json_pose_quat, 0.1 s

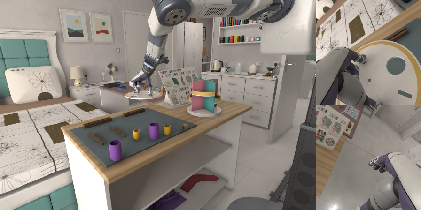R 370 -390 542, 0 0 -100, 100 0 0, 96, tips 15 -12 123, 21 106 124, 4 106 125, -13 107 122, -28 104 102. L 499 476 188, 0 -1 -100, -96 -27 0, 60, tips 15 4 124, 15 -97 126, 6 -45 63, -10 -43 56, -22 -42 51. Base. Camera -324 876 403, 82 -49 -29, -51 -86 -3
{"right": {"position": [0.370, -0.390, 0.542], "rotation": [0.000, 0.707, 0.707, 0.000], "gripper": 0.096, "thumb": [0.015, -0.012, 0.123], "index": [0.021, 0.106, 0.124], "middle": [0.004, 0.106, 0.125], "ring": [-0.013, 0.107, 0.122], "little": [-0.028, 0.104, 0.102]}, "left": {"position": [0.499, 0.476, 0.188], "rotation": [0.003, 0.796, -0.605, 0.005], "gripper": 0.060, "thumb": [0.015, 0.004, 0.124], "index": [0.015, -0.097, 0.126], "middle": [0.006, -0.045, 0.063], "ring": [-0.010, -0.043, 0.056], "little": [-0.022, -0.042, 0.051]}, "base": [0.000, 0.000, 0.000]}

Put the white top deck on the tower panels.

{"left": {"position": [0.501, 0.416, 0.203], "rotation": [0.008, 0.744, -0.669, 0.005], "gripper": 0.045, "thumb": [0.015, -0.012, 0.126], "index": [0.015, -0.083, 0.127], "ring": [-0.010, -0.044, 0.056], "little": [-0.021, -0.041, 0.051]}}
